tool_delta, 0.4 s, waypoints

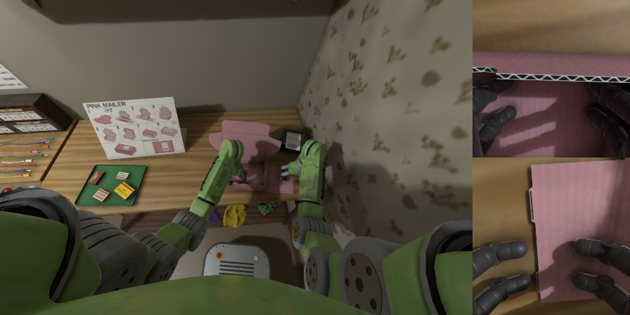R 278 781 377, -10 99 2, -99 -10 13, 40, tips 18 -28 130, 18 28 131, -18 28 131, -18 -28 130. L -14 767 370, 1 100 1, -99 1 12, 75, tips 18 46 147, 18 -45 147, -18 -46 147, -18 47 147. Base. Camera 785, 0 84 54, 100 0 0

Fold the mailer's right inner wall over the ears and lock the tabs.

R498503505499501500501t500500500i500500500m500500500r500500500 L502501514499501500505t501500500i500495501m500497500r500495502 B500500500
